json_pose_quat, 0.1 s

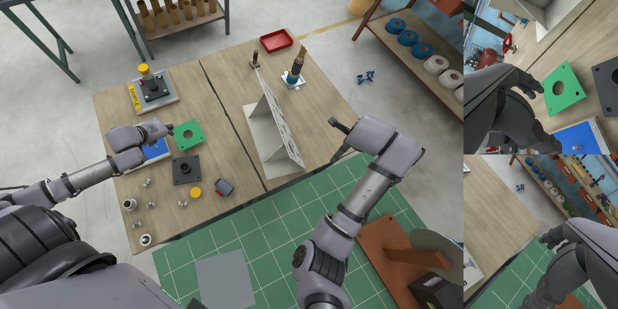R 621 -128 317, -13 -4 -99, 94 -33 -11, 96, tips 15 -12 123, 26 105 124, 5 106 125, -16 106 122, -40 102 103. L 341 480 167, 4 32 -95, -96 29 6, 78, tips 15 -2 126, 25 -95 126, 5 -95 125, -11 -40 65, -27 -38 59. Base. Camera 206 32 924, 30 21 -93, 57 -82 0
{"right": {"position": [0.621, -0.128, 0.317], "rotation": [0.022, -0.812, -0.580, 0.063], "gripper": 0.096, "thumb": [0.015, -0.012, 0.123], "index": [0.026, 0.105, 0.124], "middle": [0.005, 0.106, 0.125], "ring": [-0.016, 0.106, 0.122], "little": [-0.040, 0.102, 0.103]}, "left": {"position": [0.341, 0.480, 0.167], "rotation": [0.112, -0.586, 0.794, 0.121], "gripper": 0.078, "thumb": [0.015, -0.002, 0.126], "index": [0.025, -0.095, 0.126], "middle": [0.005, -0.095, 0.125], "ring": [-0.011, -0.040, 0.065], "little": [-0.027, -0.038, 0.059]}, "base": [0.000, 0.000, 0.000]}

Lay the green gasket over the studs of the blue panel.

{"left": {"position": [0.345, 0.473, 0.162], "rotation": [0.133, -0.527, 0.823, 0.165], "gripper": 0.086, "thumb": [0.015, 0.004, 0.124], "index": [0.025, -0.098, 0.125], "middle": [0.005, -0.097, 0.125], "ring": [-0.011, -0.041, 0.066]}}
